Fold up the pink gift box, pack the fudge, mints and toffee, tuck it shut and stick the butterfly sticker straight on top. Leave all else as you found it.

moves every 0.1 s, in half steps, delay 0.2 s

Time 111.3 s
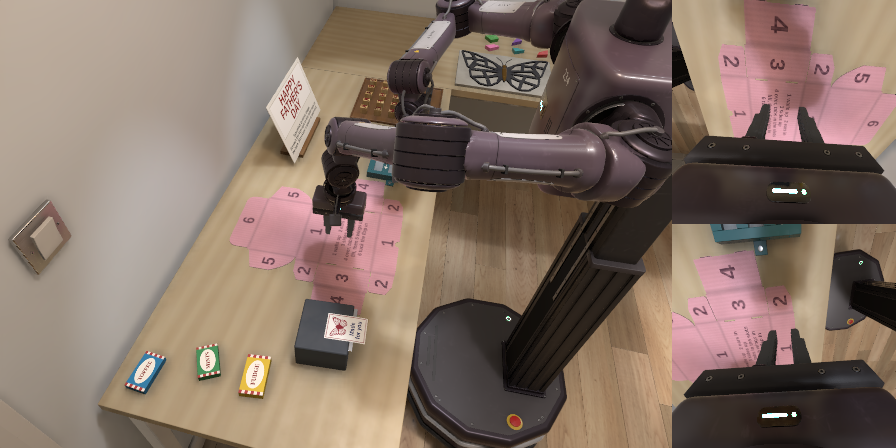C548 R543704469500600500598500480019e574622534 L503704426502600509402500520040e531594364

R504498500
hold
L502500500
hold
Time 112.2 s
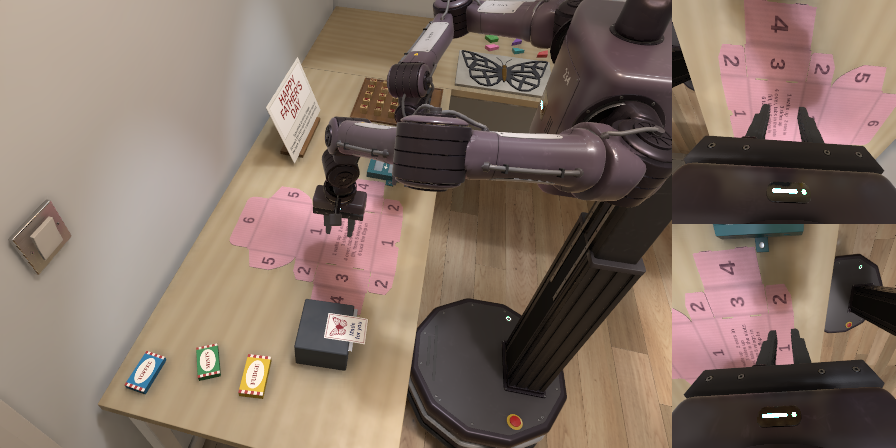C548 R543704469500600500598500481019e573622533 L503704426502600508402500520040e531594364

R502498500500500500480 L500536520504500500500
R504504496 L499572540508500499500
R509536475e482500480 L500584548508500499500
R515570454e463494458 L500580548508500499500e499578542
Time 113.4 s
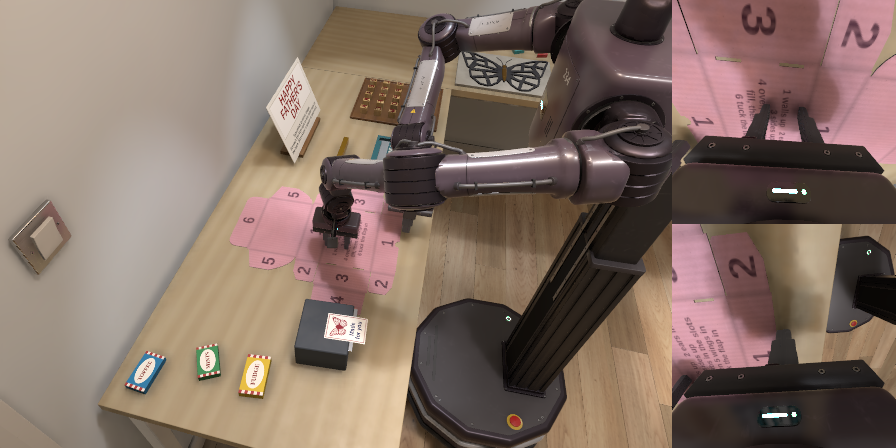C548 R549732452500600500598500481000e564630516 L502734441503598517402500519040e531618378

R500510500
hold
hold
hold
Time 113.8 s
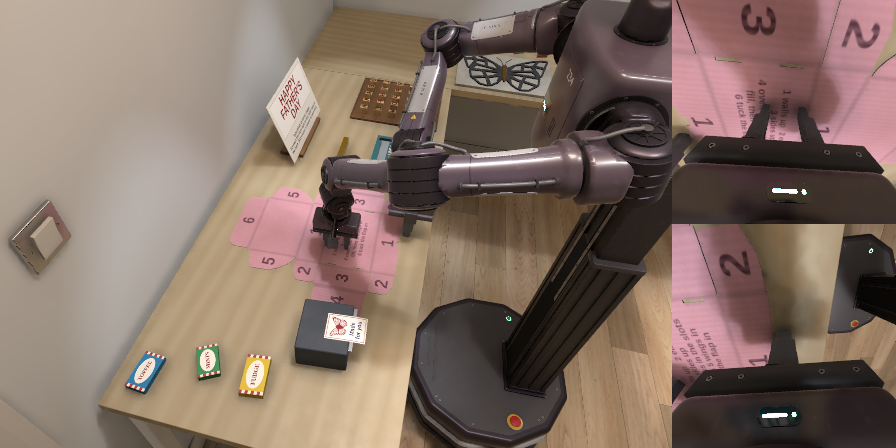C548 R549735452500600500598500481000e565632516 L502734441503599517402500519040e531619379

R491500505
R485500510
R487498508 L502522500
hold
R494492503
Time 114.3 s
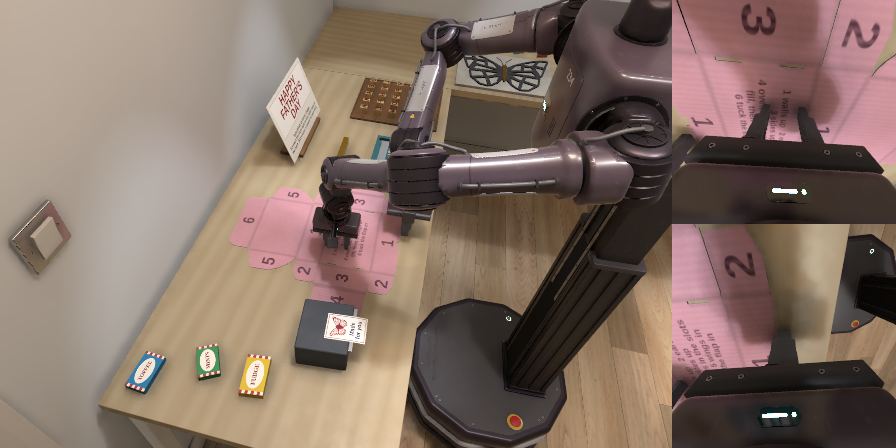C548 R548735453500600500598500481000e565632517 L502734441503599517402500519040e531619379

R494486501
R492478501
R490470501
R486466502
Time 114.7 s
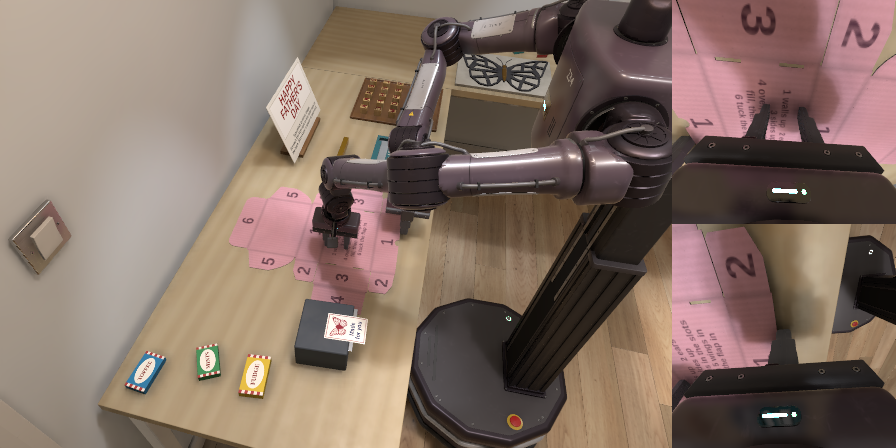C548 R547733453501600500598499481000e565631517 L502734441503599517402500518040e531619379

R486470502
R504494500
R524518495
R522536495
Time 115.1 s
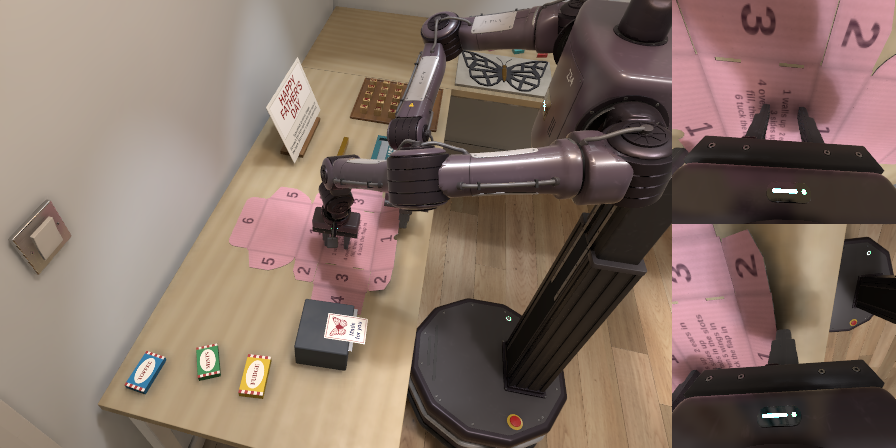C548 R546727454500600500598500481000e564629518 L502734441503599517402500518040e531619379

R506540499
R494526503
R486504502
R486484502
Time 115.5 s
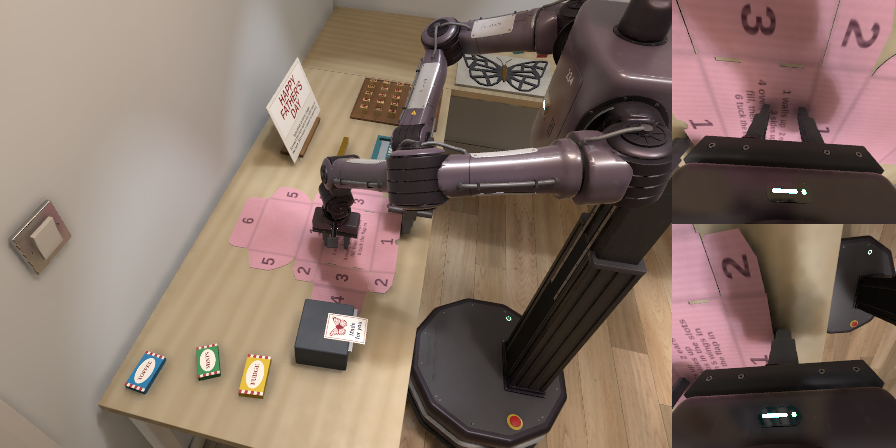C548 R549734453500600500598500481000e565633517 L502734441503599517402500518040e531619379

R490470501
R482460502
R470460505e490470503
R457464507
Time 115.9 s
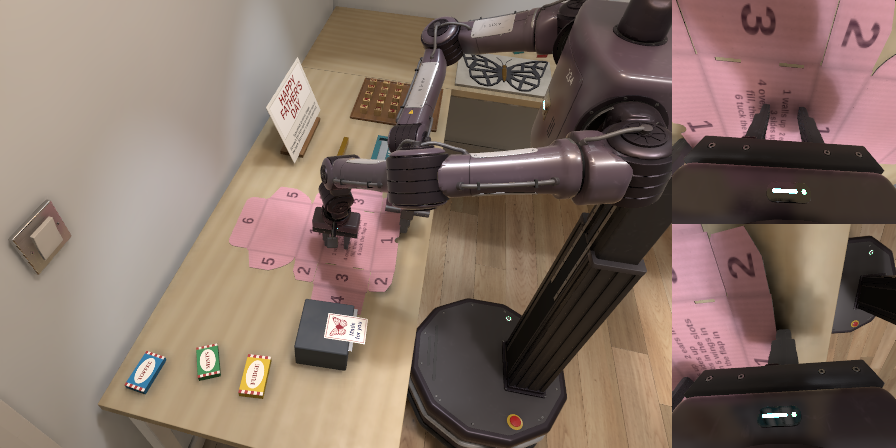C548 R546729454500600500598500481000e565630518 L502734441503599517402500518040e531619379

R443470511
R433484512
R433500514
R445510510
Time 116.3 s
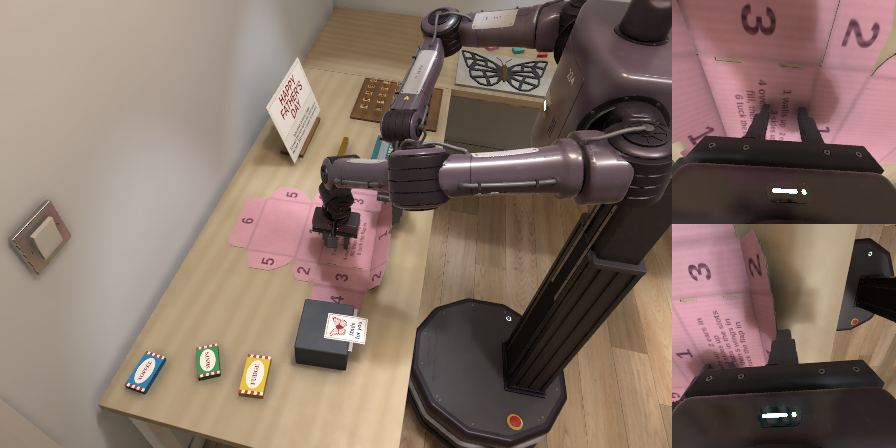C548 R536723456500600500598500481000e562625517 L502734441503599517402500518040e531619379

R455518509
R465526508
R471534507
R479538507
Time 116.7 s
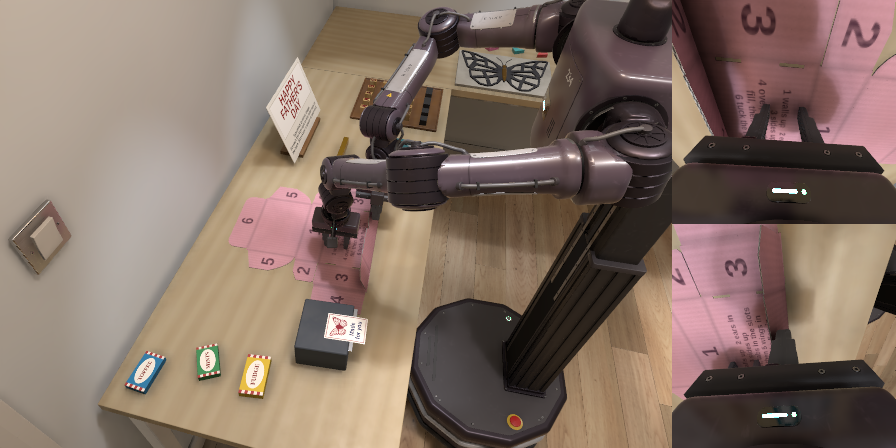C548 R526725457500600500598500481000e561625513 L502734441503599517402500518040e531619379

R488542503
R492542503
R494540503
R496538502
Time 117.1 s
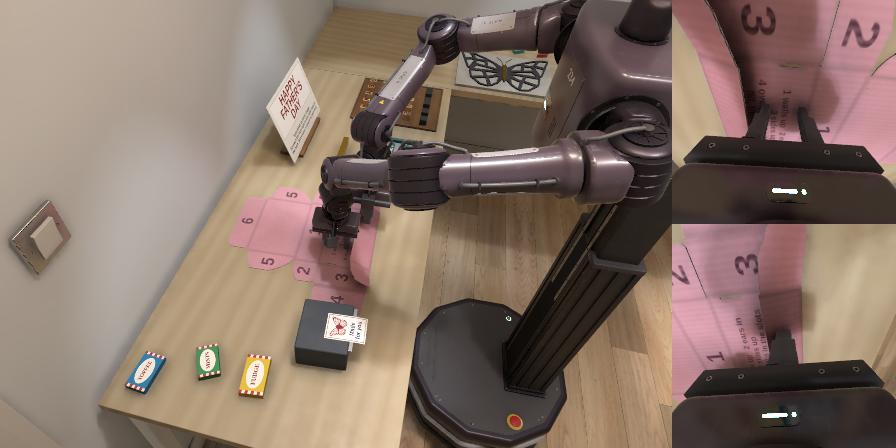C548 R522729458500600500598500481000e560627511 L502734441502599517402499518040e531619380

R500530502
R506504501
R518474498e502482516
R538458494e505476526
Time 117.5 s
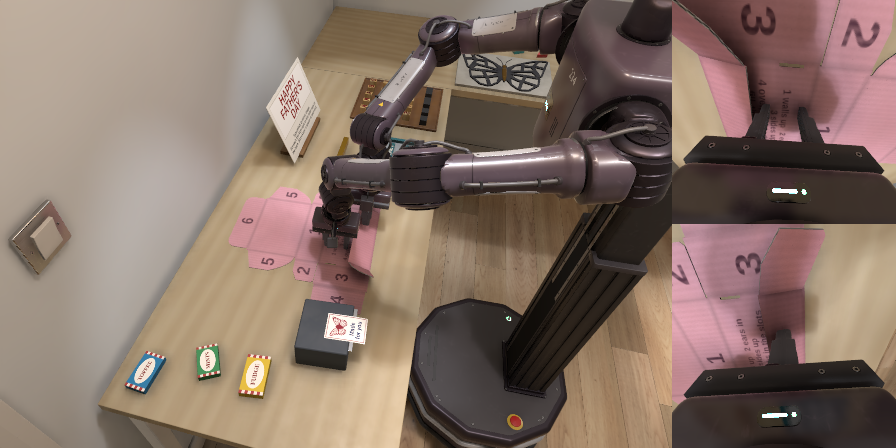C548 R522730458499600500598501481000e561628511 L502734441503599517402500519040e531619379

R558458493e510482531
R574482512505500505500
R578508531511500511500
R568524548517500510500
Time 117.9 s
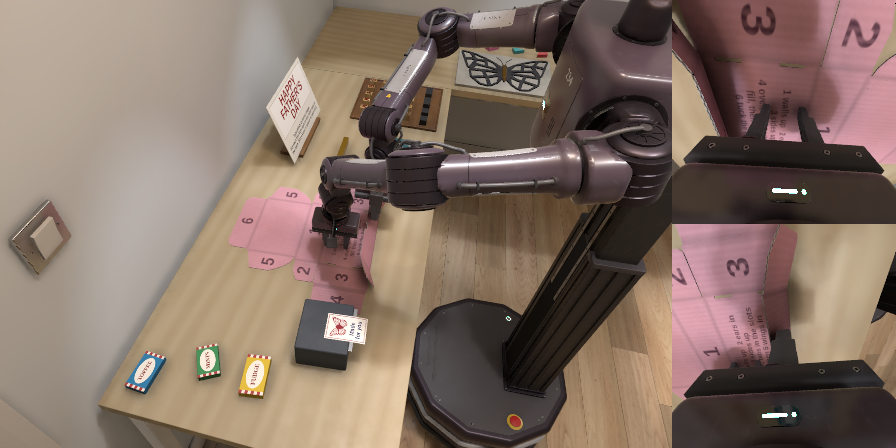C548 R531723457499600501598501481000e563624518 L502734441503598517402500519040e531619379

R547526555519500506500
R529520545517500504500
R518514530512500503500
R510508515
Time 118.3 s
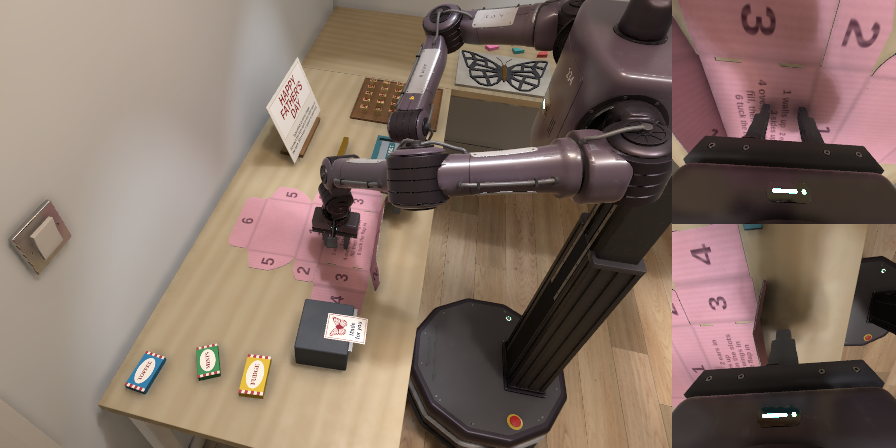C548 R545728469491599515598511481000e566626522 L502734441503599517402500519040e531619379

hold
hold
hold
hold
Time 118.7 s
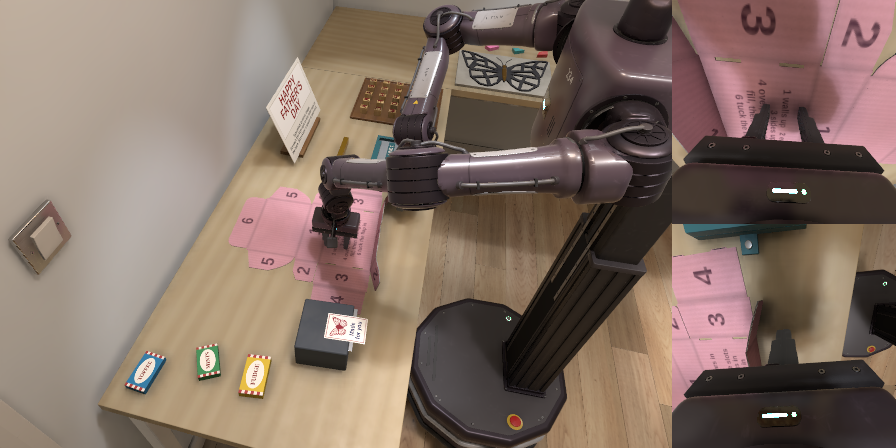C548 R546729471491598517598512482000e566627523 L502734441503599517402500519040e531619379

R498500500
R496502500
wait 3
R487514528491500509500
R472524552482498516500e551486573
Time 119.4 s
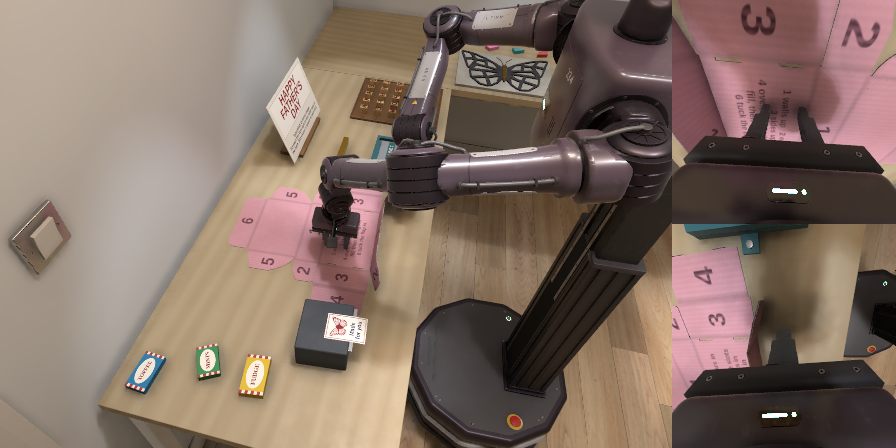C548 R545729471491598517598512482000e566627522 L502734441503599517402500519040e531619379

R464516553480498514500
R460504535477498509500
R456500517476498503500
R455500507477498497500
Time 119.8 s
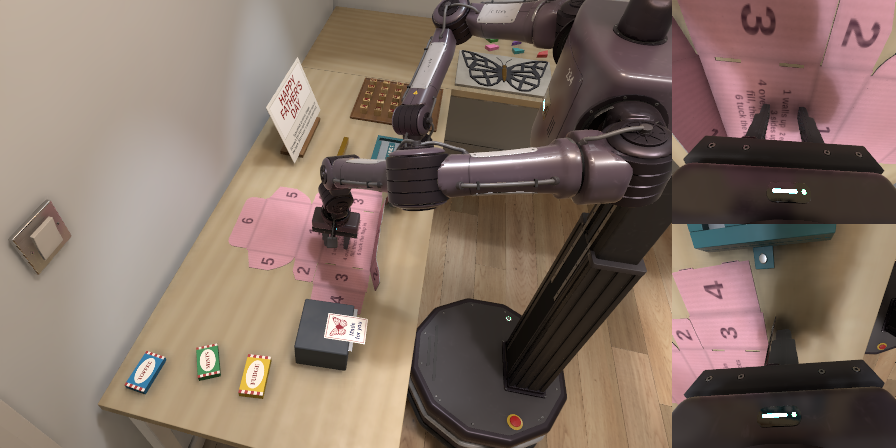C548 R538732480482598502596518481000e577624536 L502734441503599517402500519040e531619379

R453500495479498490500
R454500483480498486500
R458498469486498484500
R467500460492498479500
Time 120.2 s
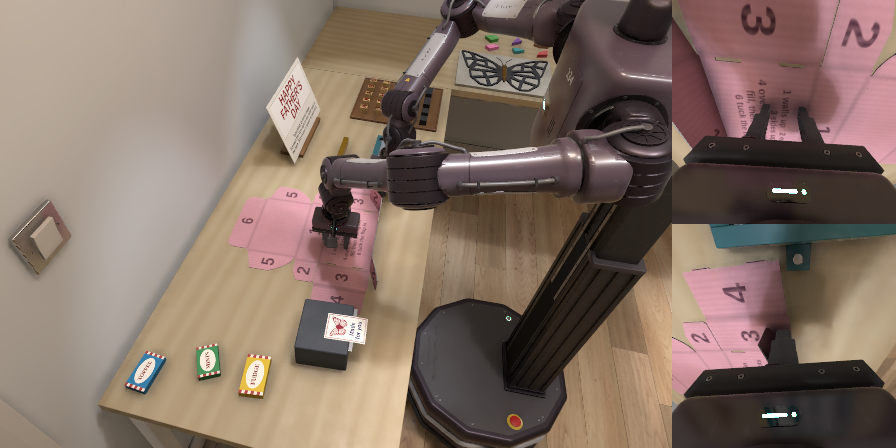C548 R529732480487598487597510480000e577623537 L502734441503599517402500519040e531619379

R477500456497498476500
R489500459501498478500
R499496458506498481500
R507496459510498483500e460500434
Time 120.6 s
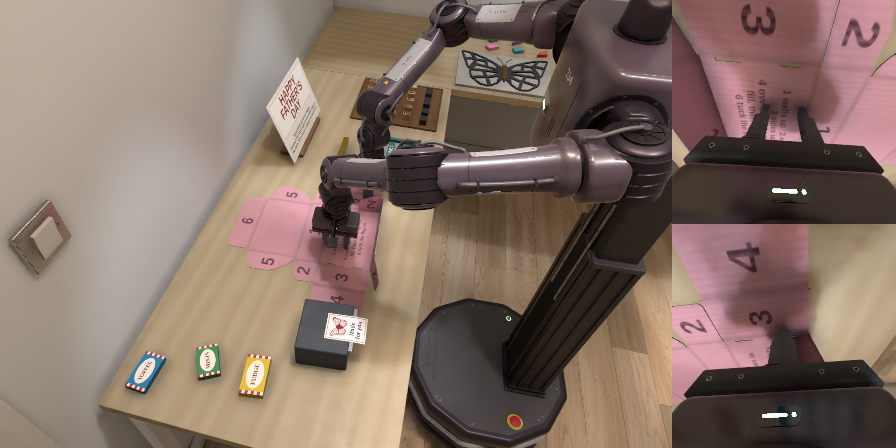C548 R523732472503598482598493481000e567625525 L502734441503599517402500519040e531619379

R516498462512498484500e467496439
R521500469513498488500
R520500480511498493500
R515500488510500497500
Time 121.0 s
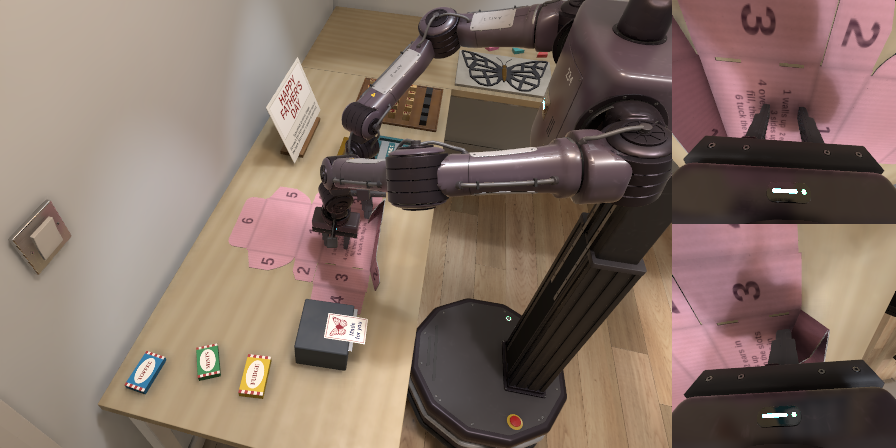C548 R525732463516598490597482482000e560625512 L502734441503599517402500519040e531619379

R513500492506500499500
R515500492504500498500
R513502492
R507502495498498498500
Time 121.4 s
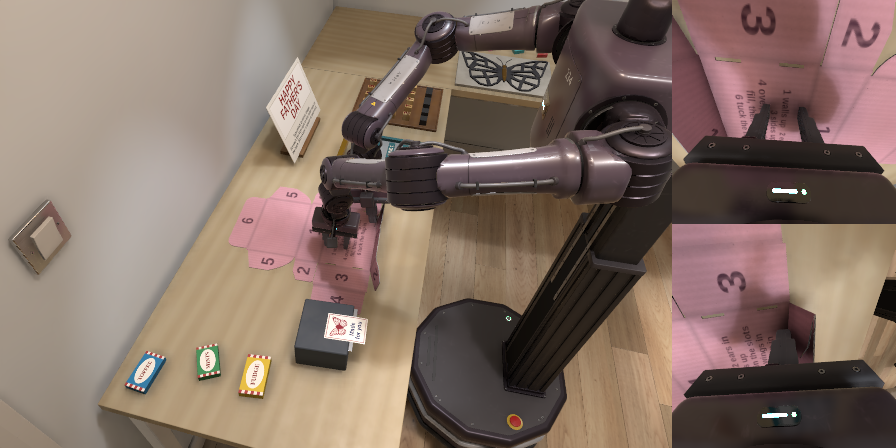C548 R527731461517598496596482480000e559625509 L502734441503599517402500519040e531619379

R493502509490498501500
R478502523483500506500
R473504541481502512500
R480504551482502518500
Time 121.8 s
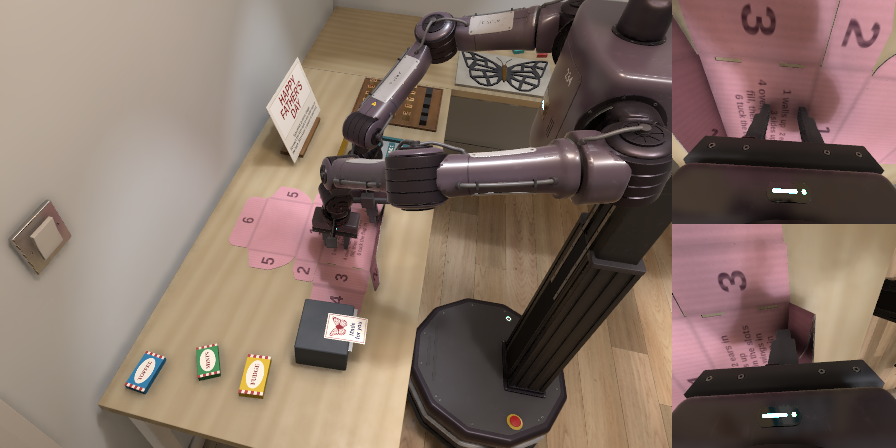C548 R526731462516598493597483482000e561625513 L502734441503598517402500519040e531619379

R494504551488502521500
R501500546495500523500
R485492544504482518500
R465486546511464511500
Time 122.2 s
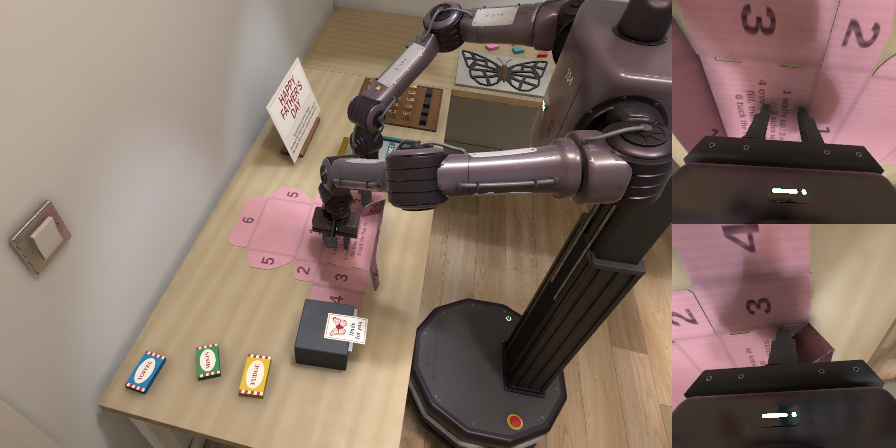C548 R523732473502598482598494482000e570624529 L502734441503599517402500519040e531619379

R453488546515456504500
R449494550514454502500
R446500553512454503500e467480460
R446504553512454501500
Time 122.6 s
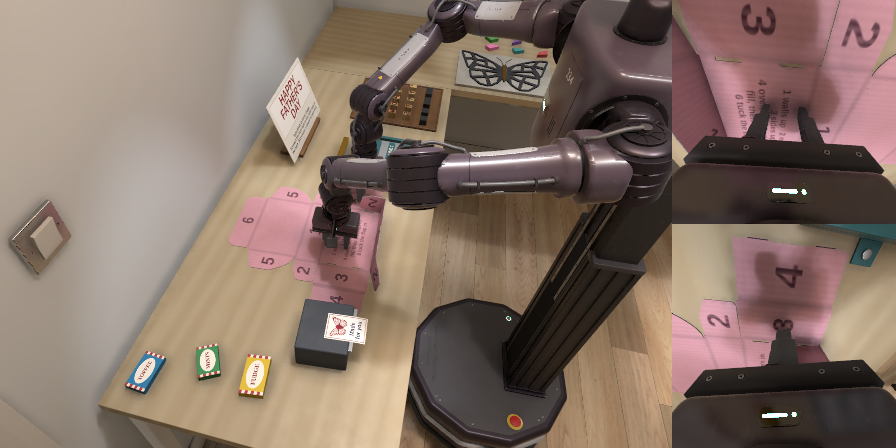C548 R516730483499599490600502509000e566620526 L502734441503599517402500519040e531619379

R447504548512458501500
R456508539510466501500
R471512526506478501500
R485514514502488500500
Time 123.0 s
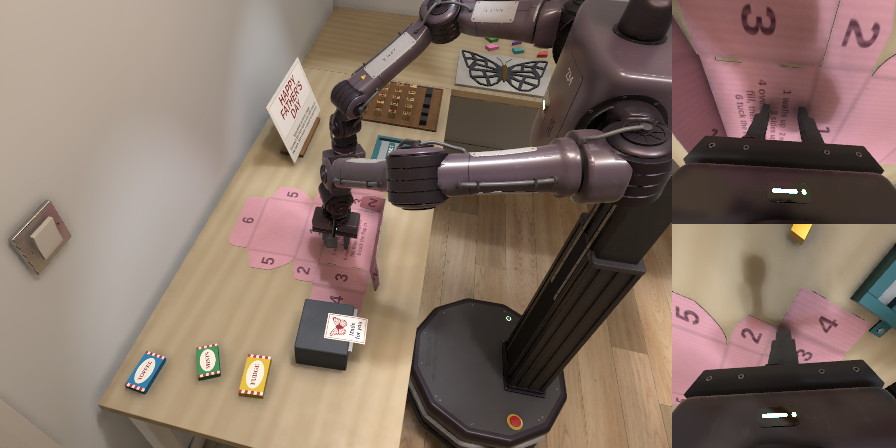C548 R503731495500600499590500543000e560618516 L502734441503599517402500519040e531619379

R495516505
R500516500
R502510500
hold
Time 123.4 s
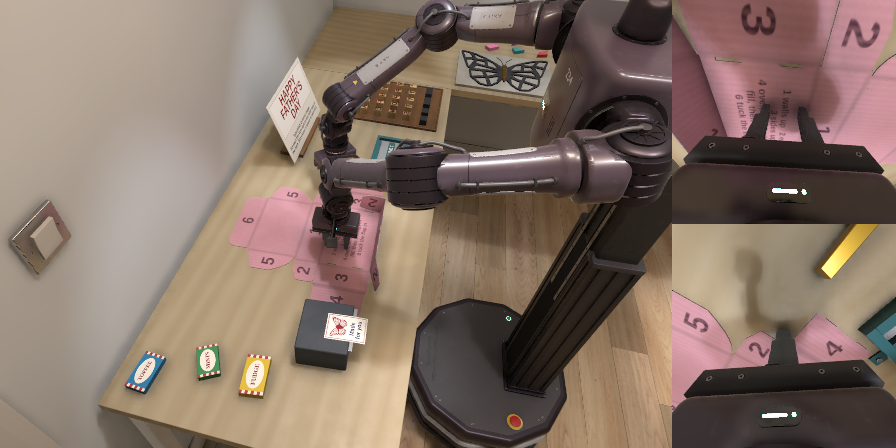C548 R501734497500600500588500548000e559621512 L502734441503599517402500519040e531619379

hold
hold
R495502495
R493500491
R493498491
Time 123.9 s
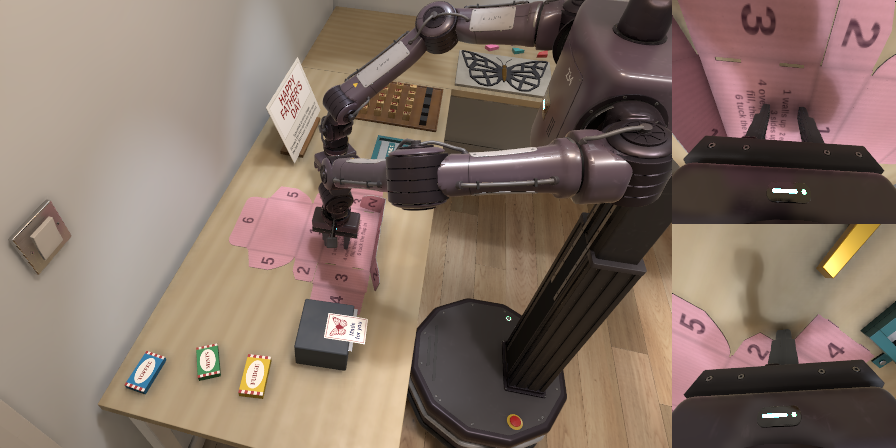C548 R501735497500600500588500548000e559621512 L502734441503599517402500519040e531619379

hold
R495494495
R495486495
R495478493
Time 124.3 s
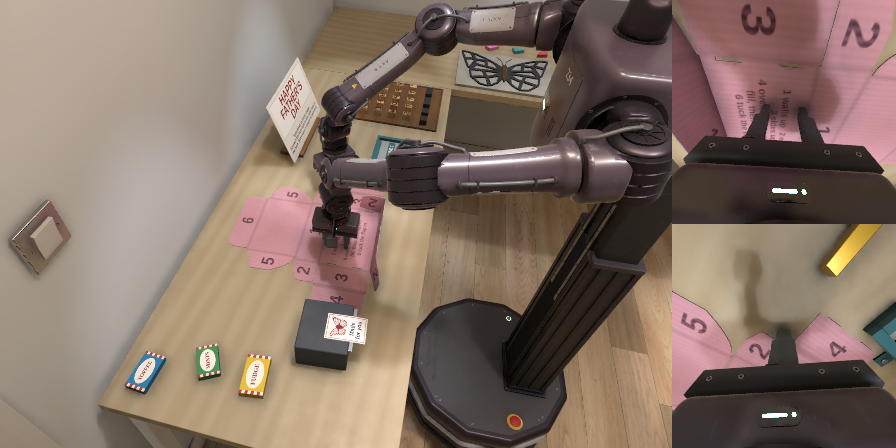C548 R500734496501600500588499548000e559621511 L502734441503599517402500519040e531619379

R495472489
R494468485
R496470484
R500494502
